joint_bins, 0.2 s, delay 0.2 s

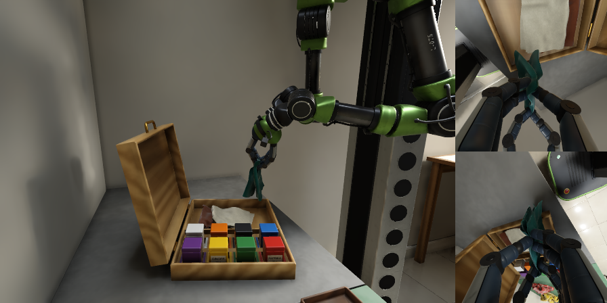R joints -55 -18 125 -45 -82 -103, 342 -2 187, 23 15 -96, -92 36 -16, 0, tips 0 -6 143, 12 8 145, -12 7 145. L joints -16 -29 130 -160 47 -8, 364 75 188, 15 -31 -94, 90 -35 26, 0, tips 0 6 144, 12 -8 146, -12 -8 146. Torso joints 757. Base. Camera 530 827 399, -8 -97 -22, -100 9 0

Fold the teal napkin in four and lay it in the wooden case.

116 133 123 127 126 132 0 128 131 126 128 126 127 128 126 126 149 118 134 140 133 110 0 128 128 128 128 128 128 128 128 128 128 128 128 128
